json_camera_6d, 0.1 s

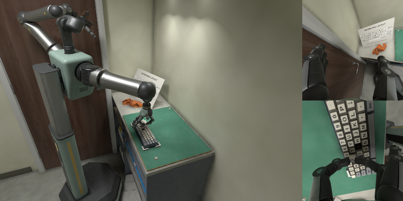R -43 183 1325, -7 89 46, -97 5 -23, 9, tips 0 -15 129, 23 92 138, 0 12 131, -23 92 138. L -471 -553 1389, 44 27 86, 47 75 -47, 126, tips 0 76 145, 23 -74 147, 0 -74 147, -23 -74 147. Base. Camera 871, 2 -88 -48
{"right": {"position": [-0.043, 0.183, 1.325], "rotation": [0.229, 0.463, -0.856, -0.971, 0.046, -0.235], "gripper": 0.009, "thumb": [0.000, -0.015, 0.129], "index": [0.023, 0.092, 0.138], "middle": [0.000, 0.012, 0.131], "ring": [-0.023, 0.092, 0.138]}, "left": {"position": [-0.471, -0.553, 1.389], "rotation": [0.768, -0.608, -0.203, 0.466, 0.747, -0.474], "gripper": 0.126, "thumb": [0.000, 0.076, 0.145], "index": [0.023, -0.074, 0.147], "middle": [0.000, -0.074, 0.147], "ring": [-0.023, -0.074, 0.147]}, "base": [0.000, 0.000, 0.000]}

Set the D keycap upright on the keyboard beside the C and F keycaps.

{"right": {"position": [-0.067, 0.183, 1.336], "rotation": [0.346, 0.457, -0.820, -0.935, 0.097, -0.341], "gripper": 0.000, "thumb": [0.000, -0.013, 0.128], "index": [0.023, 0.092, 0.138], "middle": [0.000, 0.009, 0.129], "ring": [-0.023, 0.092, 0.138]}, "left": {"position": [-0.471, -0.553, 1.389], "rotation": [0.767, -0.609, -0.203, 0.467, 0.746, -0.475], "gripper": 0.126, "thumb": [0.000, 0.076, 0.145], "index": [0.023, -0.074, 0.147], "middle": [0.000, -0.074, 0.147], "ring": [-0.023, -0.074, 0.147]}, "base": [0.000, 0.000, 0.000]}
